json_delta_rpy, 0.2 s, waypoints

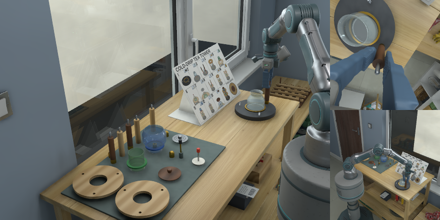R 459 -544 121, 0 0 -100, 14 -99 0, 23. Base. Camera -190 1222 946, 52 -72 -46, -82 -57 -4

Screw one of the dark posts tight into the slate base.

{"arm": {"position": {"x": 0.2, "y": -0.3, "z": 0.5}, "rotation": {"roll": 0.1, "pitch": 0.1, "yaw": 0.0}, "grip": 0.00}}
